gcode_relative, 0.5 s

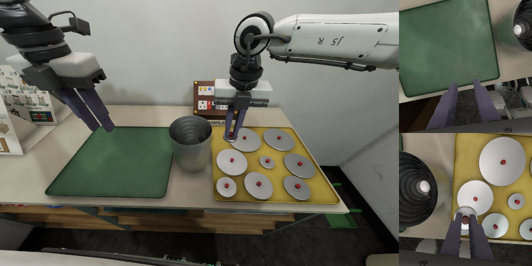R 457 -64 198, 0 -1 -100, 0 -100 1, 14. L 380 290 269, 0 0 -100, 0 -100 0, 32. Base. Head 6 46. Camera 150 8 506, 69 7 -72, 10 -100 0

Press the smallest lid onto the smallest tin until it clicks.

T1 G91 G1 X21.1 Y91.3 Z2.2 A0.0 B0.0 C0.0 S0.0
